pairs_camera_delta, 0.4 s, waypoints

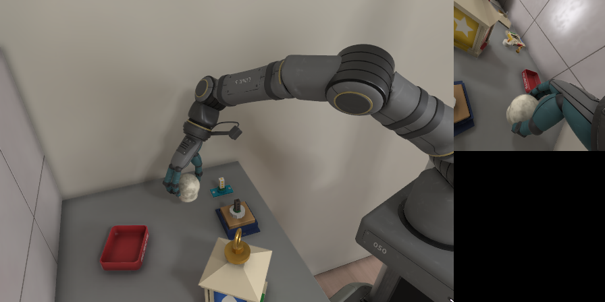R -92 78 746, 2 82 57, -70 42 -57, 50, tips 12 7 104, 18 70 105, 4 70 105. Base. Camera 580, -1 -82 -58

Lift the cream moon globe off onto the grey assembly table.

position x=-9 y=+39 z=+31 rotation rx=+0.5 ry=+12.6 rz=+8.8 grip=-15 thumb thumb_x=+1 thumb_y=+15 thumb_z=-1 index index_x=-1 index_y=-9 index_z=-1 middle middle_x=+0 middle_y=-5 middle_z=-1 | base forward=+0 left=+0 turn_left=+0.0
